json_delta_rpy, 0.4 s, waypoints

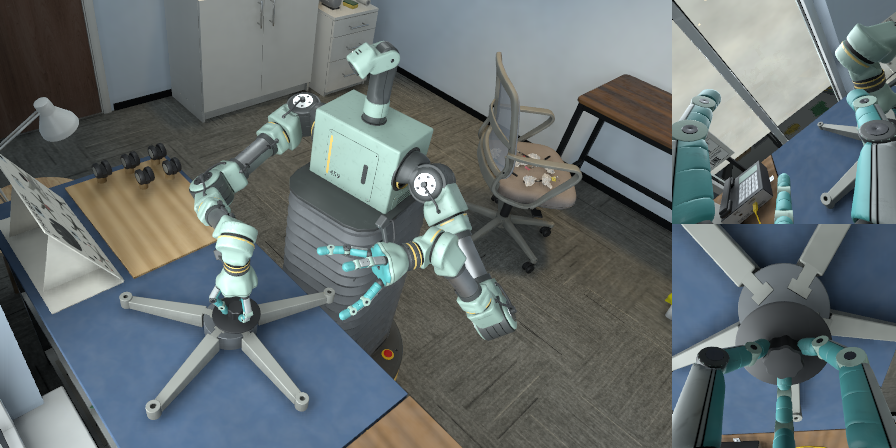R 534 16 112, 0 0 -100, -71 71 0, 35, tips 0 -25 146, 23 13 146, -21 13 146. L 477 250 366, 88 -47 -8, -47 -88 -4, 142, tips 0 82 147, 71 -41 147, -71 -41 147. Base. Camera 1128 633 1172, -64 -40 -66, -62 78 12

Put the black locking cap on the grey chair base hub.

{"right": {"position": {"x": -7.7, "y": -29.5, "z": -27.4}, "grip": 0.15, "thumb": {"thumb_x": 0.0, "thumb_y": 25.8, "thumb_z": -13.2}, "index": {"index_x": -29.4, "index_y": -20.3, "index_z": -20.0}, "middle": {"middle_x": 29.2, "middle_y": -20.0, "middle_z": -20.0}}, "left": {"position": {"x": 0.0, "y": -0.5, "z": 0.1}, "middle": {"middle_x": -0.1, "middle_y": 0.0, "middle_z": 0.0}}, "base": {"forward": 0.0, "left": 0.1, "turn_left": 0.0}}
